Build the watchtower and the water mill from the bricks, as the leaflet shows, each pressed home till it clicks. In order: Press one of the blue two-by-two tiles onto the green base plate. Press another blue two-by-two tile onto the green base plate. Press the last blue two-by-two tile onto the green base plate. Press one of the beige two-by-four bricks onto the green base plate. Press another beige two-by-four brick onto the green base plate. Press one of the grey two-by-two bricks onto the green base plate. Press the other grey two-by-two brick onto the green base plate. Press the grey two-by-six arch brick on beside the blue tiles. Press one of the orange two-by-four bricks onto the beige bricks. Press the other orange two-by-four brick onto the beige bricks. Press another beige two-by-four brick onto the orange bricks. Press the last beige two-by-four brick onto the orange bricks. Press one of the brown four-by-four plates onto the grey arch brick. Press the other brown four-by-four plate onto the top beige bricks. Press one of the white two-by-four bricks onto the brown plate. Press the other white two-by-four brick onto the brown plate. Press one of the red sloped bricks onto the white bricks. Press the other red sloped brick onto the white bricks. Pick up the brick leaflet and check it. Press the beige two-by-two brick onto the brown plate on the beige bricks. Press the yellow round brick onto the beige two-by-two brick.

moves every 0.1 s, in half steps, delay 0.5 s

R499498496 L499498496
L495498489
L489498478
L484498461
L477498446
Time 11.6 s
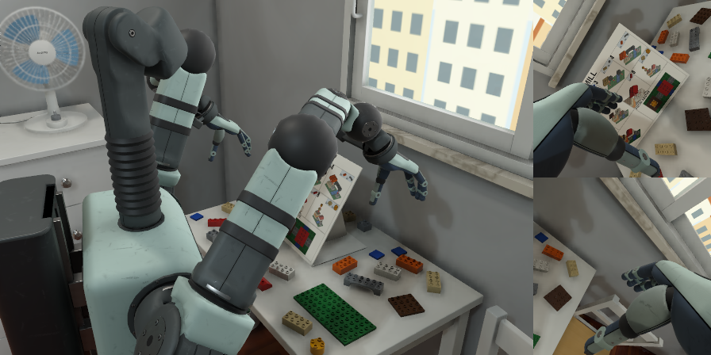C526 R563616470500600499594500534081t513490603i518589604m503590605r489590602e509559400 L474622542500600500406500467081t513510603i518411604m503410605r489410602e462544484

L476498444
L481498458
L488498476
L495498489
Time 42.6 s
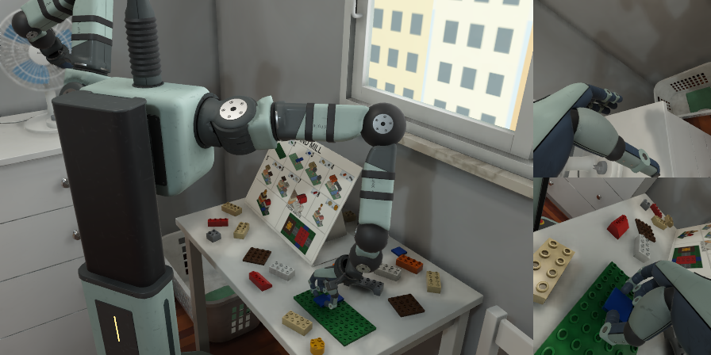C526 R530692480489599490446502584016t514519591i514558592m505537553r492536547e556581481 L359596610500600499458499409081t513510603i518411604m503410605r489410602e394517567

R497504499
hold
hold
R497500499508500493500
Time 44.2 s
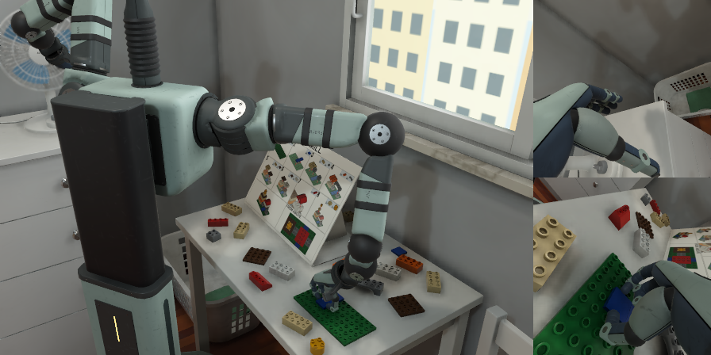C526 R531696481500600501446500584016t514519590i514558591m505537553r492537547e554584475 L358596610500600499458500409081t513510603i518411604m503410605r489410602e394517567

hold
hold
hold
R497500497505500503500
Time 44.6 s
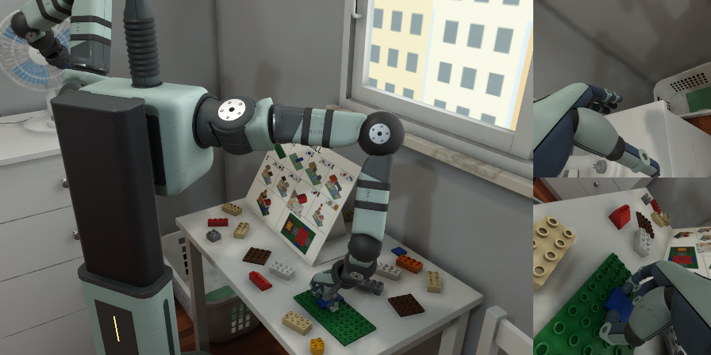C526 R531695482500600500446500584016t514519591i515558592m505537553r492537547e554584476 L359597610500600499459499409081t513510603i518411604m503410605r489410602e394517567

R497500497508500504500
R499508498
R499518498
R498526501
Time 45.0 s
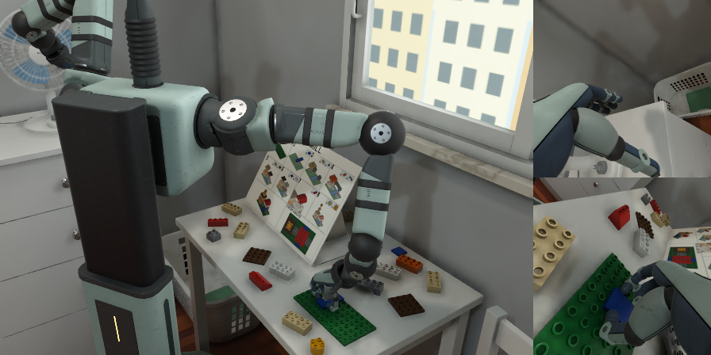C526 R531695482500600500446500584016t514519591i515558592m505537553r492537547e554584476 L359596610500600499458499409081t513510603i518411604m503410605r489410602e394517567

R498532501501502502500
R498534501
R504502499500500500500
R504502499500500500500
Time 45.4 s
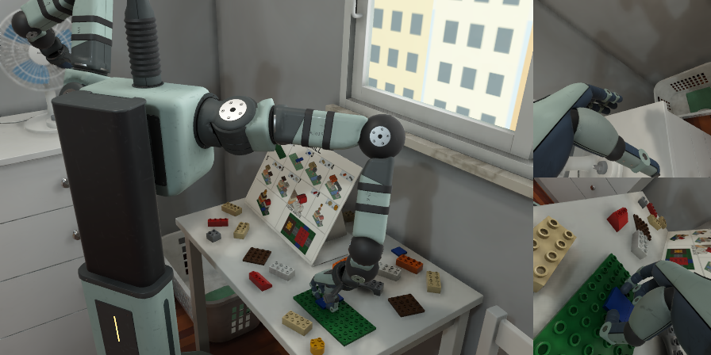C526 R531695481498600503446496584016t514519590i515558593m505537553r492537547e554585474 L359596610500600499458500409081t513510603i518411604m503410605r489410602e394517567

hold
hold
hold
hold
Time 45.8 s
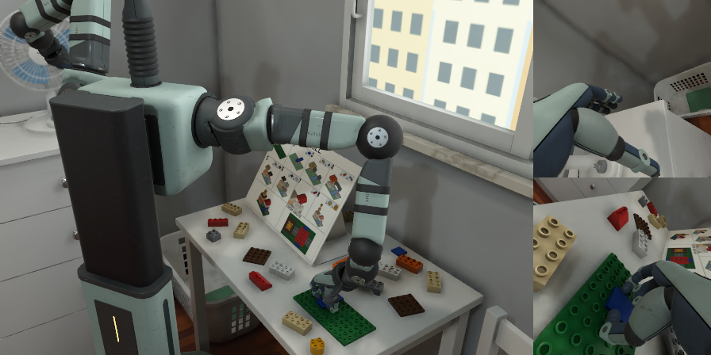C526 R531695481498600502446497584016t514519590i515559593m505537552r492537547e554585475 L358597609500600499459500409081t513510603i518411604m503410605r489410602e394517567

R500502500
R500500500
R500500500500500500500
hold
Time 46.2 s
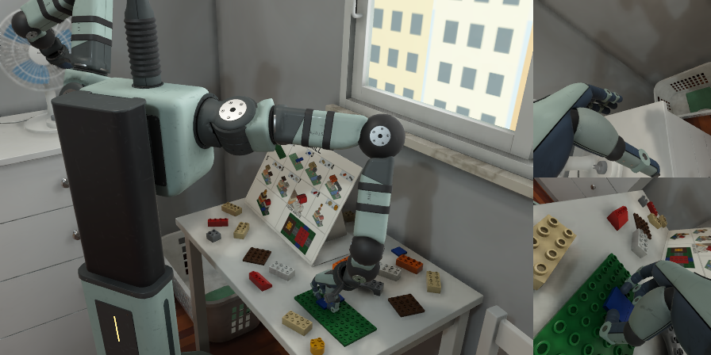C526 R532695481498600502447497585016t514519591i515558593m505537552r492537547e554585475 L359596610500600499458500409081t513510603i518411604m503410605r489410602e394517567

hold
hold
hold
hold
